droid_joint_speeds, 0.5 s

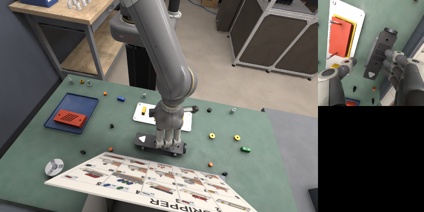R joints -2 44 36 111 -52 46 30, 492 259 93, -1 -1 -100, 93 36 -1, 76, tips 0 -53 176, 30 46 178, 0 46 178, -30 46 178. Torso joints 864. Base. Camera 783 260 641, -59 -7 -80, -24 97 9

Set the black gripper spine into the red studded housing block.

[-0.06, 0.07, -0.13, -0.15, 0.11, 0.01, 0.36, 0.56, 0.000, 0.026, 0.000, 0.000, -0.006, 0.000, 0.000, -0.009, 0.000, 0.000, -0.009, 0.000, 0.000, 0.000, 0.000, 0.000]
